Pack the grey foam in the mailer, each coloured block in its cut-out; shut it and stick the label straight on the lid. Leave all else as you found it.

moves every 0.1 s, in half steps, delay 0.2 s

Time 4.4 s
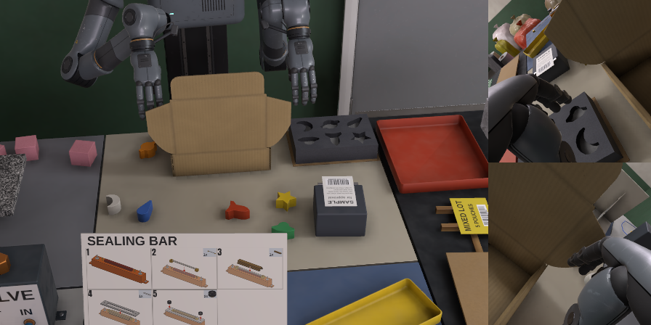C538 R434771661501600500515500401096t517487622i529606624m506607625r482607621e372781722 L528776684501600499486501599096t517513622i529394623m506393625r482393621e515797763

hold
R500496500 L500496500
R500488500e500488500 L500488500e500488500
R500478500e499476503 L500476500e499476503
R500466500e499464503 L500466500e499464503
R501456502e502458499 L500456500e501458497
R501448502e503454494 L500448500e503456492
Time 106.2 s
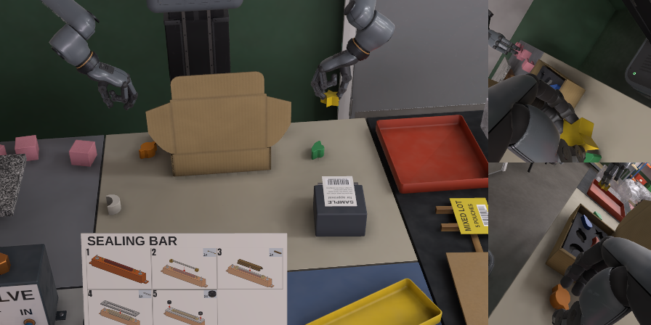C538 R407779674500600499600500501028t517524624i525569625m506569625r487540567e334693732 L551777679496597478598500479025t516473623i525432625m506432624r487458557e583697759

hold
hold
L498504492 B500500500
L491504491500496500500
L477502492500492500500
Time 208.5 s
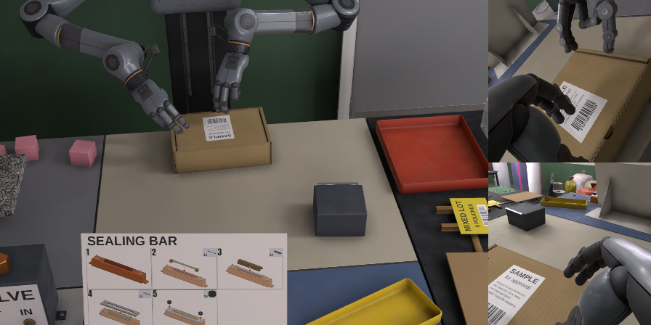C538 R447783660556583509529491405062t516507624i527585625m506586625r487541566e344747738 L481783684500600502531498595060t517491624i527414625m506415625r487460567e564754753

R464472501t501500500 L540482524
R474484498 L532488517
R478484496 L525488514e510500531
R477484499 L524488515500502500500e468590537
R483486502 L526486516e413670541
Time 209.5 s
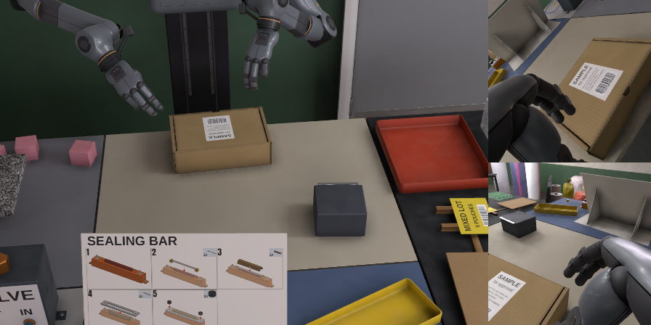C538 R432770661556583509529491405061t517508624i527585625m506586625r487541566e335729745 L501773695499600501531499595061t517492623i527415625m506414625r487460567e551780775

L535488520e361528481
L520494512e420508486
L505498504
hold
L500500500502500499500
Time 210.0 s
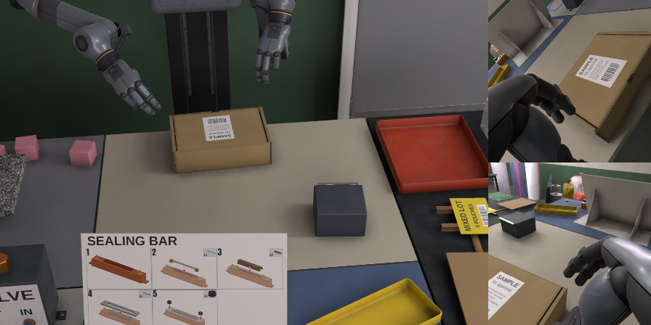C538 R431770661556583509529491405061t517508624i527585625m506586625r487541566e335728745 L509771699499600502531499595061t517492623i527415625m506414625r487460567e516793774

hold
hold
hold
hold
hold
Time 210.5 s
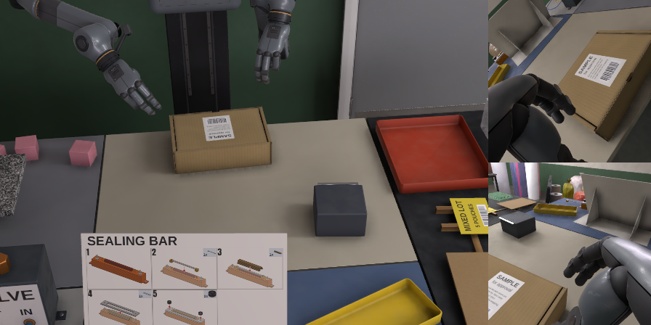C538 R431770660556583509529491405061t517508624i527585625m506586625r487541566e335728745 L509771699500600503531498595061t517492623i527415625m506414625r487460567e516793773

hold
hold
hold
hold
hold
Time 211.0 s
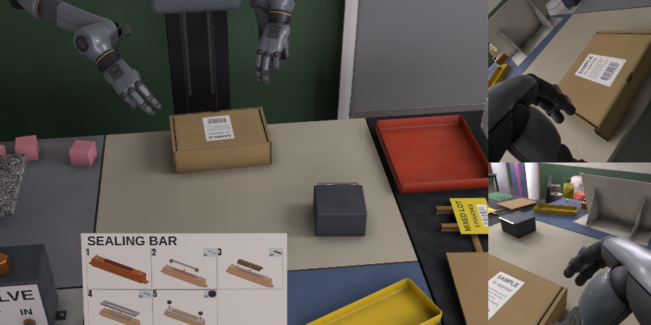C538 R431770661556583509529491405061t517508624i527585625m506586625r487541566e335728745 L509771699500600503531498595061t517492623i527415625m506414625r487460567e516793773

hold
hold
hold
hold
hold
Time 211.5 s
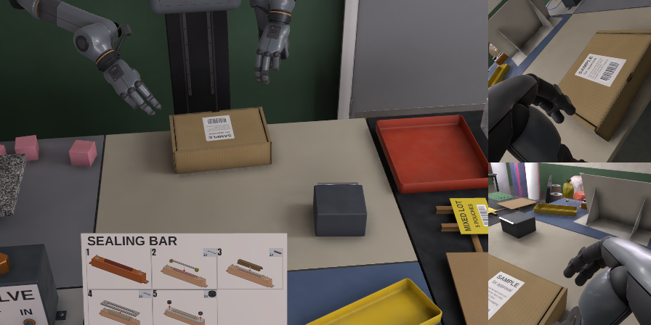C538 R431770661556583509529491405061t517508624i527585625m506586625r487541566e335728745 L509771699500600503531498595061t517492623i527415625m506414625r487460567e516793773

done
